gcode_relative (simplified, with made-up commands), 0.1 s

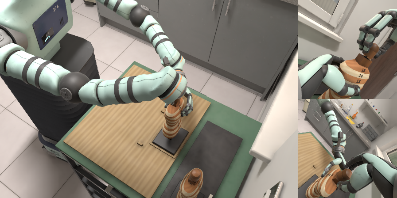R 645 -113 305, 0 0 -100, 12 99 0, 32, tips 12 17 104, 20 61 105, 5 61 105. L 648 -106 223, -10 -97 -21, -99 10 0, 47, tips 13 -9 104, 21 -68 105, 6 -70 105. Base. Camera 765 -590 983, -23 52 -82, 92 40 -1

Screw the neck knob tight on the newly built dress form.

T1 G91 G1 X0.3 Y0.8 Z0.7
T2 G91 G1 X0.0 Y0.0 Z0.0 A0.0 B0.0 C0.0 S32.0
